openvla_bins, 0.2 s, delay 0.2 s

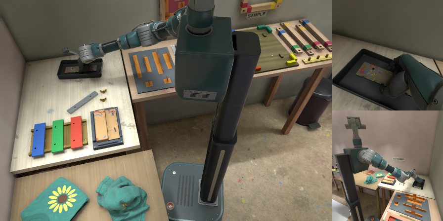R -477 -238 1487, -37 61 70, -7 -76 64, 35, tips 15 13 124, 16 80 125, 7 45 63, -10 43 56, -22 42 51. Base. Camera 1005, -1 -64 -77

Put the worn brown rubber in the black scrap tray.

128 117 115 128 128 128 98 128 128 128 128 127 128 128 128 128 128 128 128 128 128 128 128 128 128
